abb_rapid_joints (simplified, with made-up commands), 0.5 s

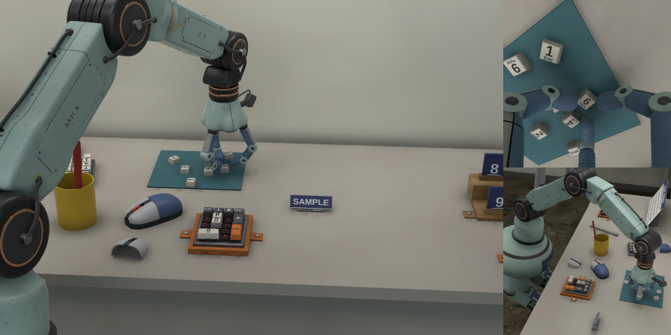R joints 24 39 70 5 61 123, 542 -243 820, 0 0 -100, -86 -51 0, 24, tips 0 -20 133, 18 10 132, -18 10 133. Torso joints 145. Base. Camera -994 -470 1592, 89 10 -45, 11 -99 0
MoveAbsJ [23.9,38.8,69.8,5.5,61.3,123.3], v10, fine, tool0;
g_MoveTo 24.1;
Set_thumb [0.0,-19.8,132.9];
Set_index [17.5,9.8,132.4];
Set_middle [-17.7,9.8,132.7];
Set_torso [144.8];
Set_base [0.0,0.0,0.0];

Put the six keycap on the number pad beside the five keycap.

MoveAbsJ [23.8,39.6,70.2,5.6,60.1,123.1], v30, fine, tool0;
g_MoveTo 23.9;
Set_thumb [0.0,-19.7,132.9];
Set_index [17.5,9.7,132.5];
Set_middle [-17.6,9.7,132.8];
Set_base [0.0,-0.1,0.0];
